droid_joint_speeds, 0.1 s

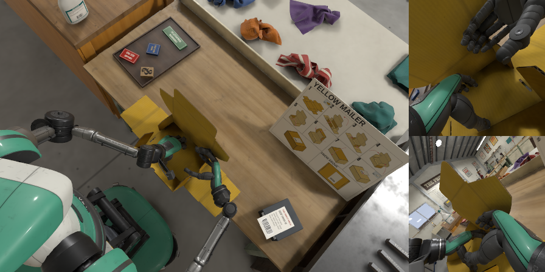R joints 13 30 -18 86 117 -58 -6, 453 -78 121, -32 94 -12, 94 33 4, 71, tips 15 4 124, 21 91 125, 4 89 125, -12 91 122, -24 85 110. L joints 36 25 -66 107 6 -83 68, 435 9 16, 1 0 -100, -100 -1 -1, 89, tips 15 2 124, 21 -95 125, 4 -108 124, -12 -96 122, -28 -97 106. Torso joints 311. Base. Camera 243 -272 1183, 27 21 -94, 71 -70 5

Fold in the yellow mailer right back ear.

[0.00, 0.00, 0.00, 0.00, 0.00, 0.00, 0.00, 0.25, 0.000, 0.000, 0.000, 0.000, 0.000, 0.000, 0.000, 0.000, 0.000, 0.000, 0.000, 0.000, 0.003, 0.015, -0.003, 0.00, 0.00, 0.00, 0.00, 0.00, 0.00, 0.00, 0.02, -0.004, -0.023, 0.004, 0.000, 0.000, 0.000, 0.000, 0.000, 0.000, 0.000, 0.000, 0.000, 0.000, 0.000, 0.000, 0.000, 0.000, 0.000, 0.00]
